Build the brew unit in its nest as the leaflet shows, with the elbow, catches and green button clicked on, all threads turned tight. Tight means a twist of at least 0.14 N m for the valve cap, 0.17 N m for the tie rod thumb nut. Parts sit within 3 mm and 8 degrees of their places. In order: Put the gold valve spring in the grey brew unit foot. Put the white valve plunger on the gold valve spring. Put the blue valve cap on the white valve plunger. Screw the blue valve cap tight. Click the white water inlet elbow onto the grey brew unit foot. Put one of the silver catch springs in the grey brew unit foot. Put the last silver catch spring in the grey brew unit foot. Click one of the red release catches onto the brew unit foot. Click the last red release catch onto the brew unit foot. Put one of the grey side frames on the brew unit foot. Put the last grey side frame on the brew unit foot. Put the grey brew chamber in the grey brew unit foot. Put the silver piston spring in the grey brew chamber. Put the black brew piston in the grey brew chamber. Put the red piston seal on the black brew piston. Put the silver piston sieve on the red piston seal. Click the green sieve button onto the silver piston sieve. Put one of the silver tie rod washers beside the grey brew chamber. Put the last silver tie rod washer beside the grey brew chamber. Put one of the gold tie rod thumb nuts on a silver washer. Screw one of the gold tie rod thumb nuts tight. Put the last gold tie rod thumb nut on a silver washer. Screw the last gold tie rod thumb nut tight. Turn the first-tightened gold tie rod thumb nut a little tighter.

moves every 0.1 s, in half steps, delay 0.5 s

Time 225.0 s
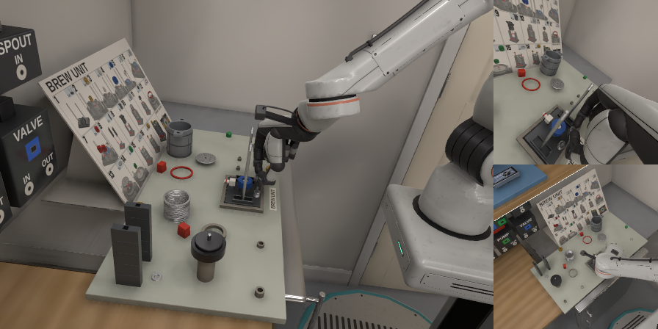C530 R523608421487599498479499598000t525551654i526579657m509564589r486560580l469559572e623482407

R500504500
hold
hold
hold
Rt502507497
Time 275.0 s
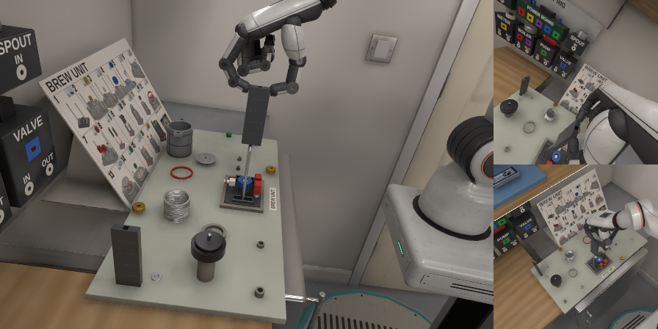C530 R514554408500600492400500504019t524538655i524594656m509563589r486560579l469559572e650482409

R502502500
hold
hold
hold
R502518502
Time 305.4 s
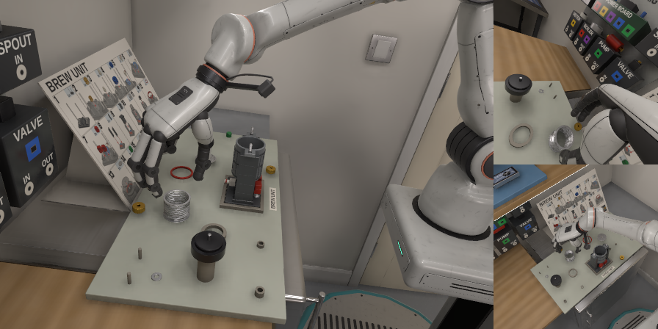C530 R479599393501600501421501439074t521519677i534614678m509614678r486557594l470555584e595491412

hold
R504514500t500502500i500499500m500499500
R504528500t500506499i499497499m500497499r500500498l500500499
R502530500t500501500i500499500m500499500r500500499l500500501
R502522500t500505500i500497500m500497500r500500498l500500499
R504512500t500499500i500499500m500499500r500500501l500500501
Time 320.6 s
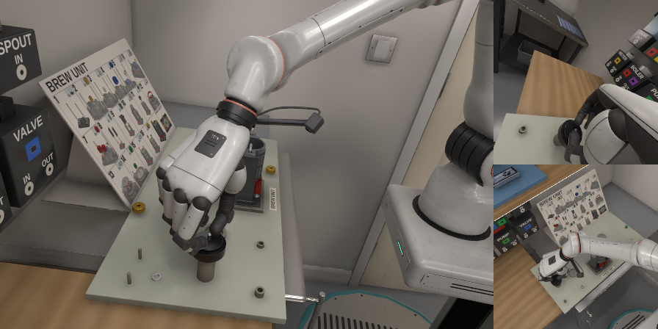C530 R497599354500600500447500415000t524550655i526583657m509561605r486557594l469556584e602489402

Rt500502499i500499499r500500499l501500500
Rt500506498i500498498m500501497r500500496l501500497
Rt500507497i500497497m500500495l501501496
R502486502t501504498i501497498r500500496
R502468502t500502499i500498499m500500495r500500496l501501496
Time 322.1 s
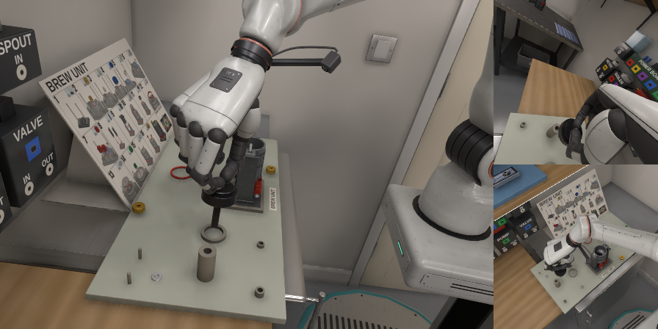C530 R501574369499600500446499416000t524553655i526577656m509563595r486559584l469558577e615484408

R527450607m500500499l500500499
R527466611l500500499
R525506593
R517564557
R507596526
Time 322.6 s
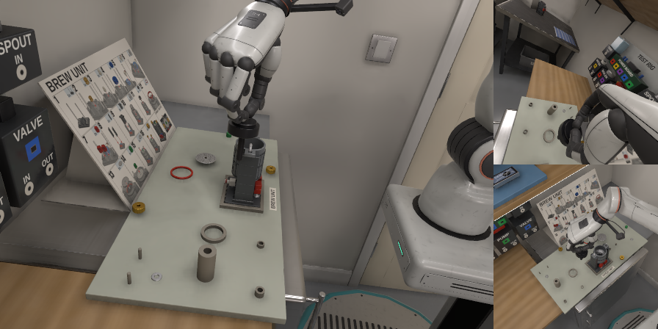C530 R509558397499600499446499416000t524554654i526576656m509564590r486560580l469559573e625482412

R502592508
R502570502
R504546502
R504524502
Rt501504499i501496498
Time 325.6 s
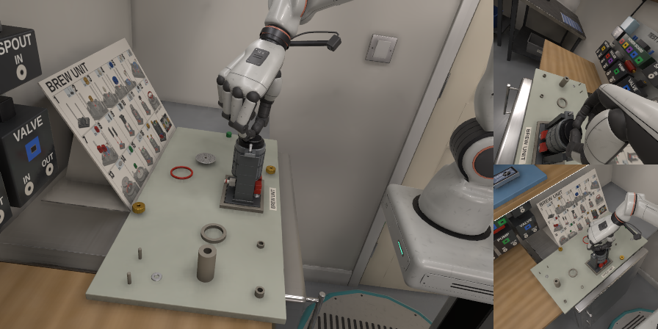C530 R514583417501600505446505416000t524553655i526576657m509562595r486559585l469557577e620483415

hold
Rt500501499i500499499
Rt500501500i500499500
Rt500499500i500501500
Rt500498500i500502500
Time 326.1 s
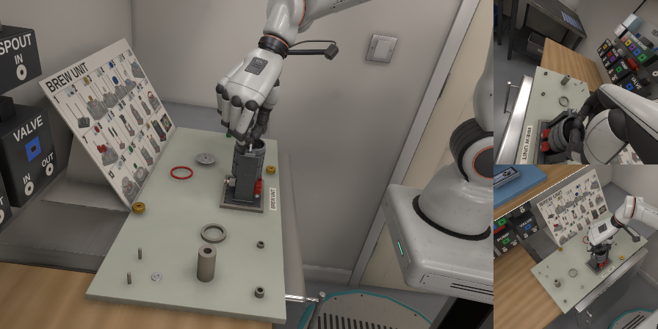C530 R514586417501600505447505416000t524553655i526576657m509562595r486559585l469557577e619483415

Rt500497500i500503500
Rt500494500i499507500m500500503r500499502l500499502
Rt500496500i499507500m500498505r500498504l501498504
Rt500498500m500498505r500497505l501499505
Rm499499505r500498504l501499504
Rr500500503
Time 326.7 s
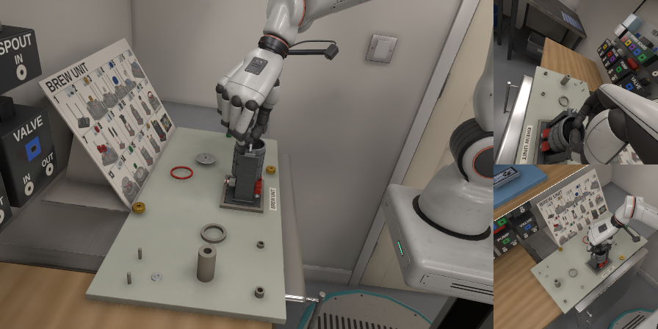C530 R514585417501600505447505416000t524552655i526578657m509562596r486559585l469557577e619483415

R502498500m500501503r500500502l500500502
Rm500501502r500501502
Rm500501502
R502496500
R502486500m500501501r500500501
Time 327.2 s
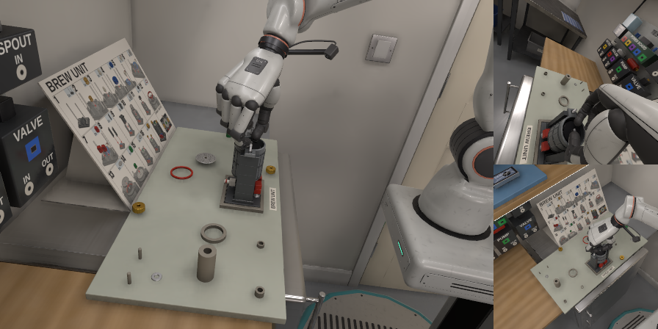C530 R514585417501600505447505416004t524548655i525585657m509560602r486556591l470555583e619483415

R502468500
R484460505
R457464512
R431496517500500498500
R417544522
R413576522500500498500
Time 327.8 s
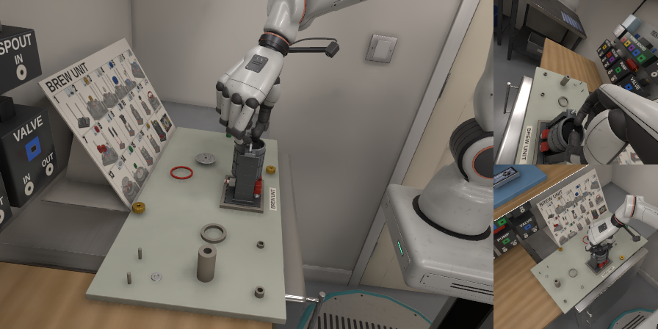C530 R514582417501600505446505416005t524548655i525586657m509562605r486557594l469556584e620483415

R413584522
R415584520502500500500
R419580520
R429572518
R439564515500500504500
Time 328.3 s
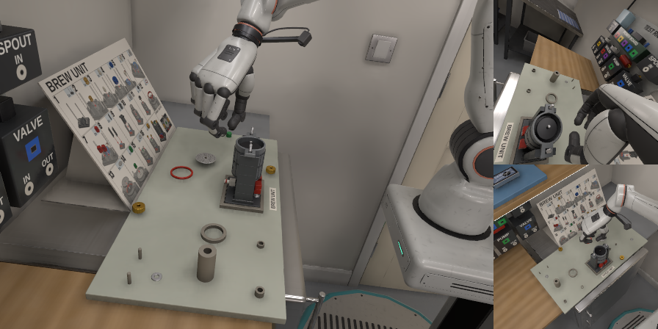C530 R495587422503600505447506416005t524548655i525586657m509562605r486557594l469556584e601489420

R456552510
R476538507
R490522502
R498508500500500502500
R502502500
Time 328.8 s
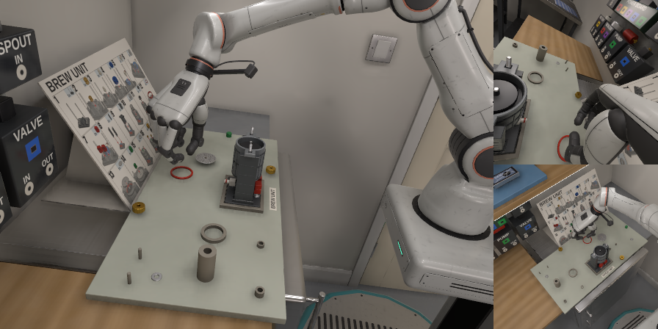C530 R474607427505600506447507416005t524548655i525586657m509562605r486557594l469556584e578506426

hold
hold
hold
R502514500
R502528500
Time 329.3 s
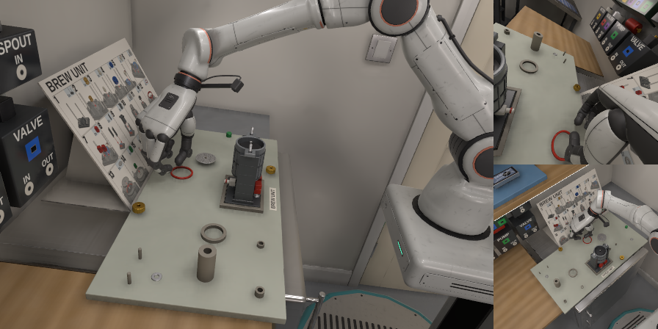C530 R471613428504600506447507416005t524548655i525586657m509562605r486557594l469556584e574510428

R502532498
R502524498
R504514500
R502504502
hold
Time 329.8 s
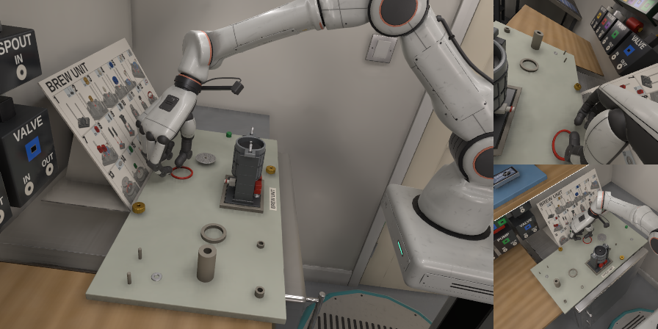C530 R471617428504600506447507415005t524548655i525586657m509562605r486557594l469556584e573511428

hold
Rt500505500i500496501
hold
Ri500495500
Rt500503500i500495500
Rt500503500i501495500
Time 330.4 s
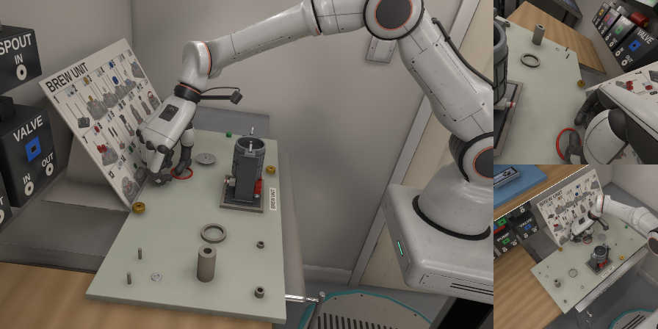C530 R471620427504600505447507416005t524548655i525585656m509562605r486557594l469556584e572512428

Rt500503500i500495500
Rt500504500i500495500
Rt500504500i500495500
R504492502t500504500
R504474502t500501499i500498499r500500499
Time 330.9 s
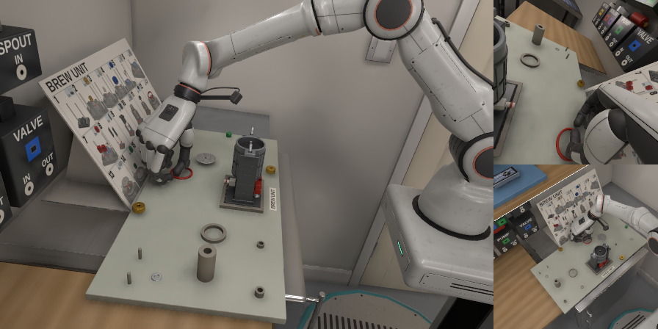C530 R471620427504600505447507416000t524554655i526580657m509562605r486557594l469556584e572512428

R502444502t501503497i501497497m500500496r500500496l501500497
R500416502l501501496
R508396498t501505497i501496498m500500495r500500496
R522392491t500505498m500500495r500500496l501501496
R541396484r500500496
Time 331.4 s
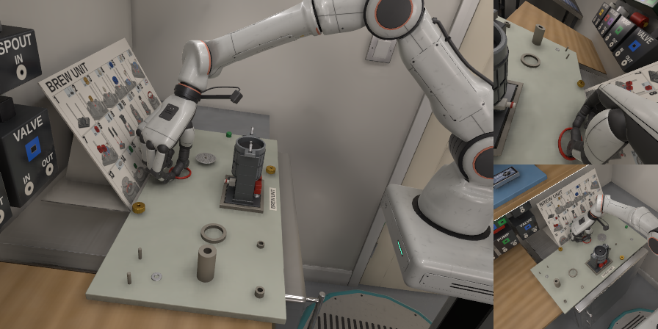C530 R471618427504600506447507416000t524557656i526576657m509562605r486557594l469556584e573511428

R567410475m500500496r500501496l500501497
R586432466m500500496r500501496l500501497
R598446461
R602458461m500501496r499501497l500501497
R600464461
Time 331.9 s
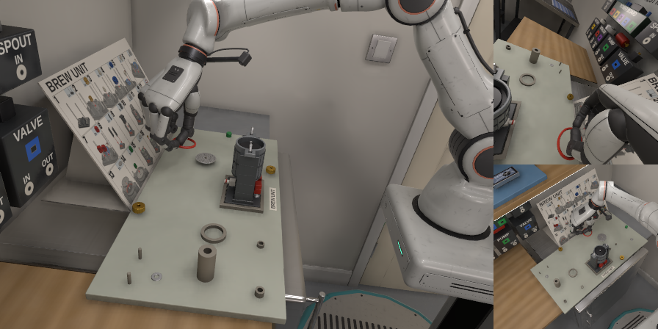C530 R475592426503600506447507416000t525557655i527576657m509562598r486557587l470557578e583501425

R588482466
R567510475r500502499
R541530484498500496500
R520534493
R506524500
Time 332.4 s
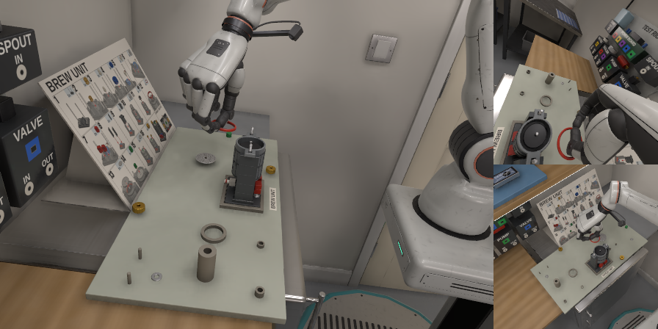C530 R500578416502600506447506416000t525557655i527576657m509563592r486558582l469559574e609486417

hold
R502502500
hold
hold
hold
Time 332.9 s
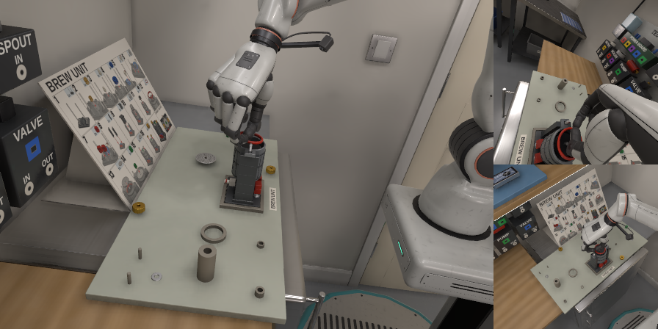C530 R510583412503600506447507416000t525557655i527576657m509563591r486560581l469559574e616484415

hold
hold
R504502502
R508506502
R506506502
R502504500
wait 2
Rt500503498i500497499
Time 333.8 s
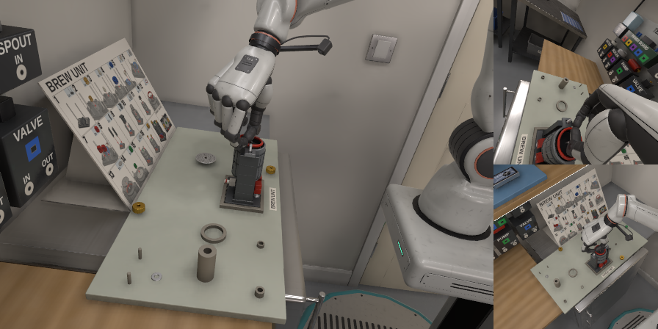C530 R511584412504600505447507416000t525557655i527576657m509563591r486560581l469559574e616484415

Rt500501500i500499500
R502498502t500499500i500501500
Rt500499500i500502500
Rt500497500i500503500m500500502r500499501l500499501
Rt500493500i499507500m500499507r500498506l500500504
Rm500499510r500499506l500499505
Rm500500504r500499504l500499505
Rm499500503r500500503l500500504
Rm499500503r500500503l500500502
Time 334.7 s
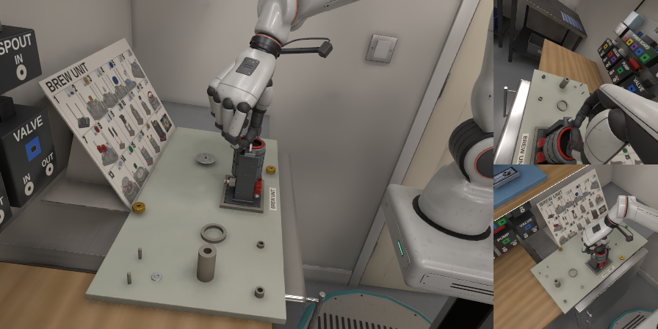C530 R511585412504600505447507416000t524555655i526578657m509563592r486560582l469559574e616484415

Rm500499505r500500503l501500502
R502498500m500500503r500500503
Rm500500503r500500503l500499502
R502496500l500499502
R502492500r500499502
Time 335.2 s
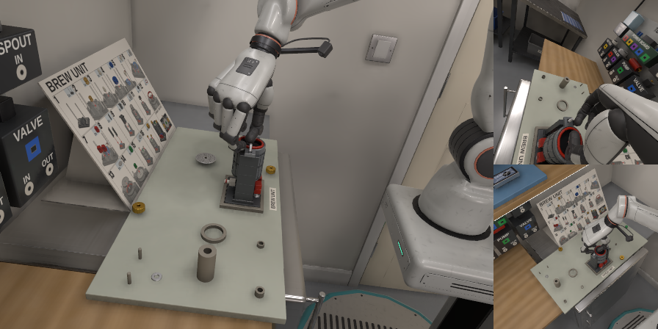C530 R511585412504600505447507416003t524549655i526584657m509562601r486558589l469558581e616484415

R502474500l501499501
R502454500l501499501
R502450502
R502458502
R502476500
R502492500
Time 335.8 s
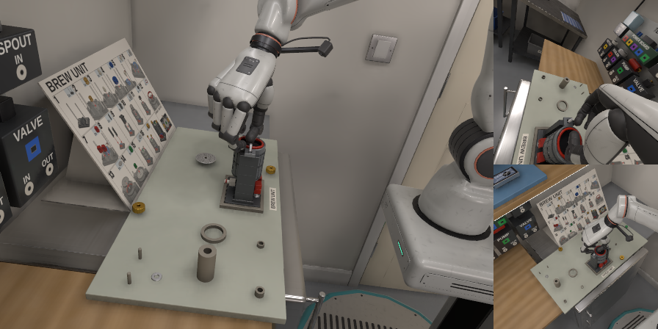C530 R511584412504600505447507416003t524549655i526584657m509561605r486557593l469556584e617484415

hold
hold
hold
hold
Rt500499501i499502502m500501501
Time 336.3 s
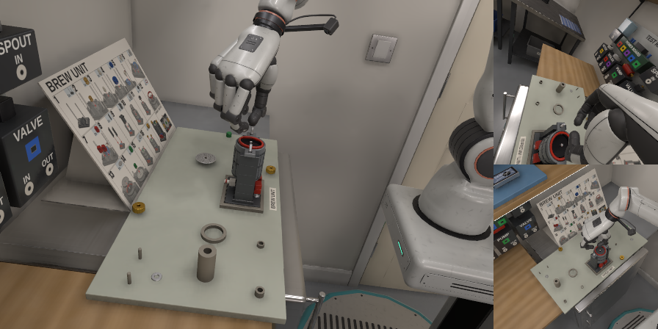C530 R511574412504600506447507416003t524549655i526584657m509561605r486557594l470555584e619483414

Rt500490510i498515514m499501514
Rt499467522i499536522m498520549
Rt498448519i506549517m498551566
Rt499451509i505545505m498580554
Rt498467499i508526498m501559523
Ri505511498m502535503
Rm503515499
hold
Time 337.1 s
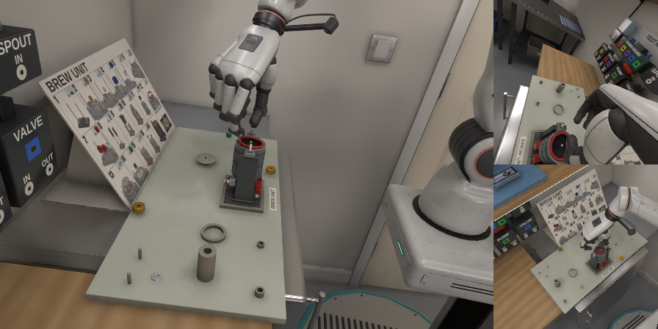C530 R511574412504600505447507416042t524527673i524612677m507569640r486557594l470555584e619483414

hold
R506496508498508502500t500505501i500494500m500491500
R513494515494518504500t500511502i500488501m500488500
R519496523492526506500t500514501i500488500m500488500
R521500525492530508500t500513500i501489500m500489500
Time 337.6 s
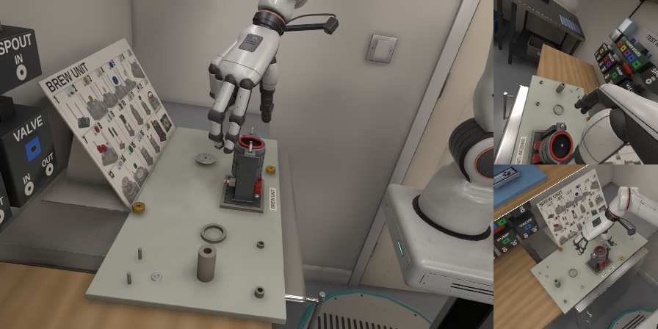C530 R511574412504600505447507416136t521484675i533647678m509646678r486557594l470555584e619483414

R517502521494524506500t500510500i500489500m500488500
R511504513496516504500t500511500i500488500m500488500
R506504508498508502500t500512500i500489500m500488500
Rt500511500i500489500m500488500
Rt500510500i500489500m500488500
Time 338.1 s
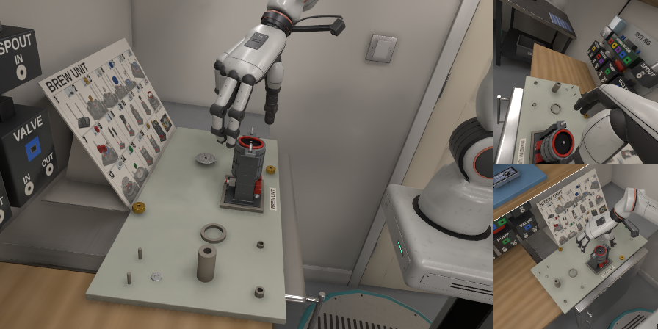C530 R513574415501600501434501425117t522497677i533634678m509636678r486557594l470555584e627482413

Rt500510500i500488500m500488500
Rt500510500i500488500m500488500
Rt500509500i500488500m500488500
Rt500510500i500487500m500488500
Rt500510500i500487500m500488500
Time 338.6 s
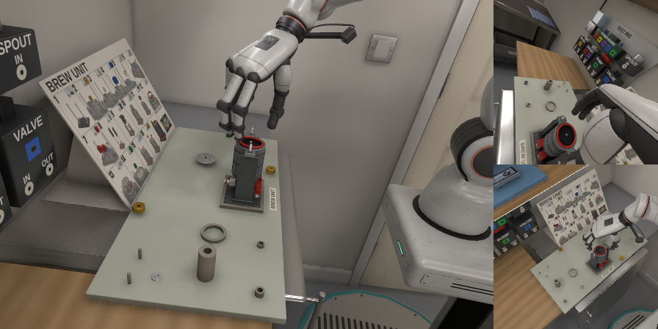C530 R515574417498600498427497432081t522514677i533616678m509616678r486557594l470555584e630481412

Rt500511500i500487500m500488500
Rt500511500i500494500m500495500
Rt500511500i500495500m500495500
Rt500500499m500499500
Rt500503499i500495499m500495499r500500498l500500498
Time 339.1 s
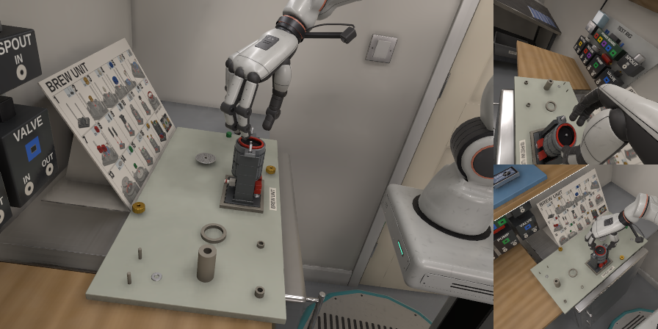C530 R515574417498600498427497432047t522529677i534597678m509597678r486557594l470555584e630481412

Rt500502500i500499500m500498500r499500500l501500500
Rl500500501
Rt500504500r500500501
Rt500502500i500500499m500499500
Rt500505499i500498499m500497499r500501497l501500498
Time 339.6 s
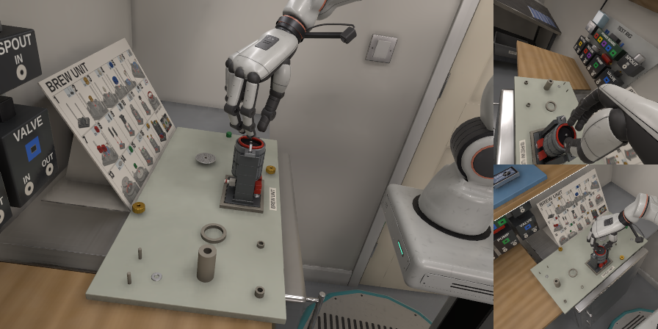C530 R515574417498600498427497432024t522541676i534586678m509587678r486557594l470555584e630481412

Rt499502500i500501500m500501500r500501500l501500500
Rm500501500r500500501
Rl500500501
hold
hold
hold
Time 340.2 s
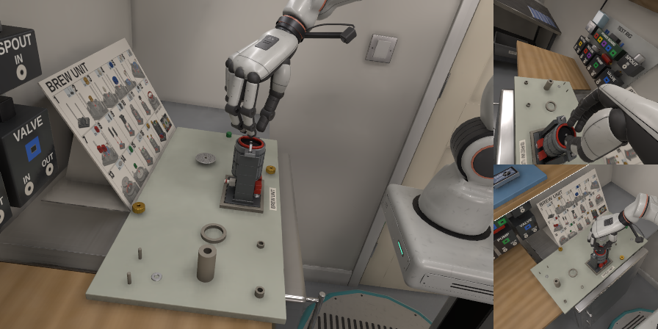C530 R515574417498600498427497432016t521548676i534585678m509585678r486557593l470555584e630481412

hold
R500498498
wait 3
R500508502
R500514504
R500518504
R500516502
R502516500500500502500
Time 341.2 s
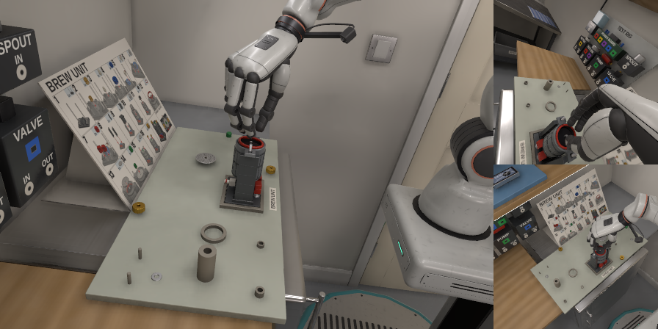C530 R515574417498600498427497432017t521547677i534586678m509585678r486557594l470555585e630481412

R502514500
R502512500
R502516500
R502516502
R502516502m500503501
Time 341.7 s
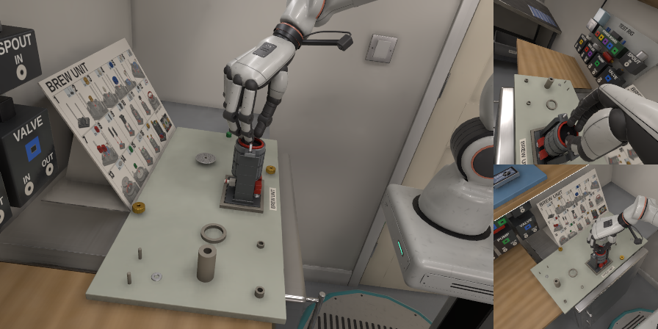C530 R514579417498600498427497432017t521547676i533585678m509585677r486557594l470555585e629481413

R502518502t501498501m500504502
R502520500
Ri501502501m500505504
Rt500496501m500506504
Rt500494501i501503501m500507504
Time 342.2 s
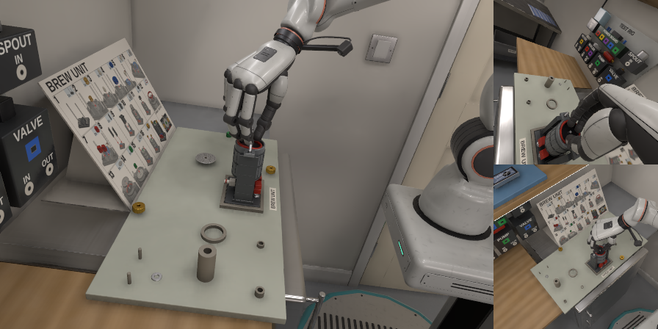C530 R514580417497600498427496432013t521549676i533584678m509583676r486557594l470555585e628481413

Rt500493502i501504501m500508504
Rt500492502m500508503
R500504500t500491502i501505501m500509503
R500500500t500490502m500510503
R502494500t500490502m500509503
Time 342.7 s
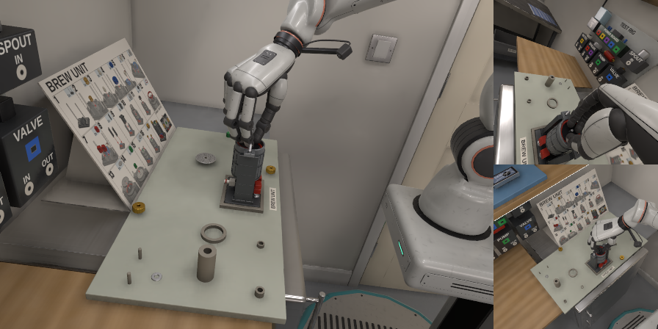C530 R515582418497600498427496432010t522552676i533583678m509582677r486557594l470555585e628482413

R502488500t500489502i501504501
R500484500
R500482500i500500501m501508503
R500476500i499498500
R502476500t500503499i499497499m500498499
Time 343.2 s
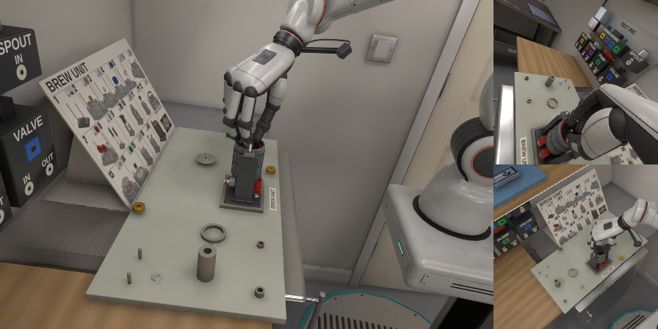C530 R515581418497600498427497432014t521550676i534586678m509584678r486557594l470555585e628482413

R502484500t500506499m500494498
Rt500506499m500494497
hold
hold
Rt500501500
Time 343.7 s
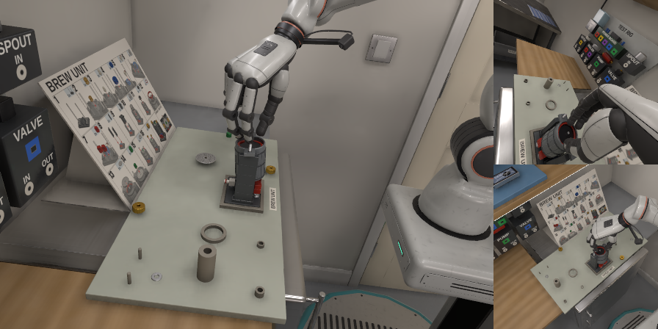C530 R515576417497600498427497432027t521541678i534586679m509592680r486557594l470555585e630481412

hold
hold
hold
Rt499494502i500509503m499495497
Rt499475504i498527505m498480479
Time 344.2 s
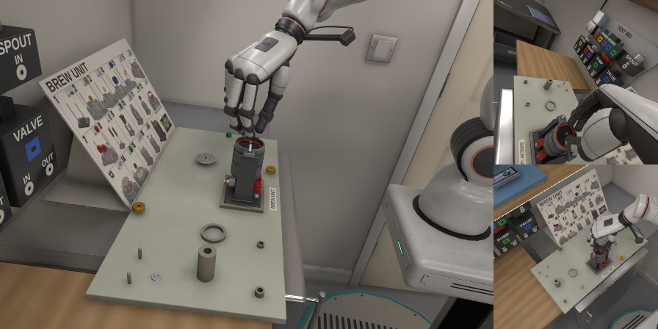C530 R515575417497600498427497432018t522547677i533585678m509586678r486557594l470555585e630481412

Rt500460503i493547502m498473452
Rt501447497i490548496m500482439
Ri492529495m501497452
Rt500477495i494516495
Rm501502493
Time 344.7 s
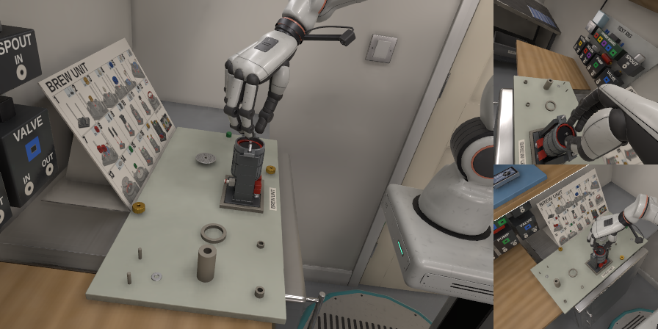C530 R515575417497600498427497432027t521539679i533597681m508578671r486557594l470555585e630481412

hold
R500500502t500503501i499496501
R491508514t500509501i500489501
R479522529500498500500t500511501i500488501
R464544548500496498500t500512500i500490499
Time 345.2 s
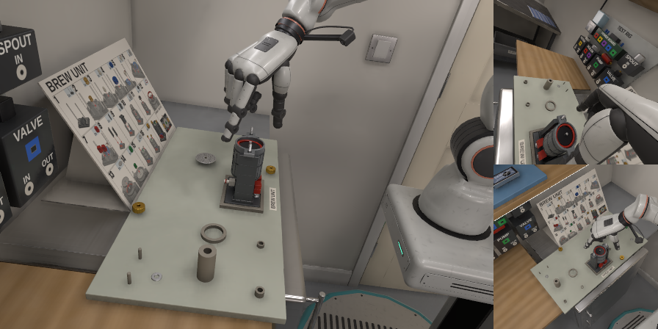C530 R515575417497600498427497432097t521485676i522646677m508562606r486557594l470555585e630481412

R451564562502496498500t500511500i500490500
R442574573502496498500t500512500i500488500
R442576575502496500500t500512500i500487500
R444576575502494502500t500511500i500488500
R443574573504494502500t500511500i500488494
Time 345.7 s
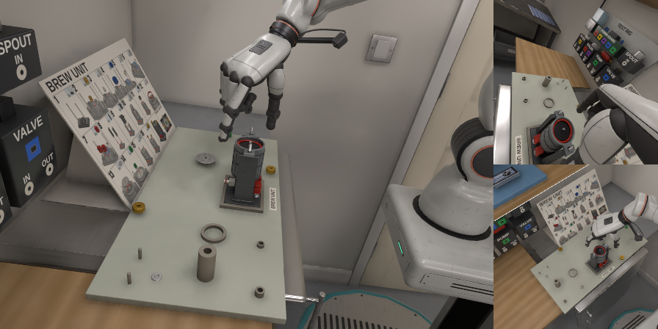C530 R510580423498600498428497431080t521497677i521634678m509562605r486557594l470555585e622482416

R451568562t500509499i500488487
R462556550502498502500t500509494i501490484
R477540531502498502500t500510486i500496491
R489530517t501509484i501498493
R496516506t500503491
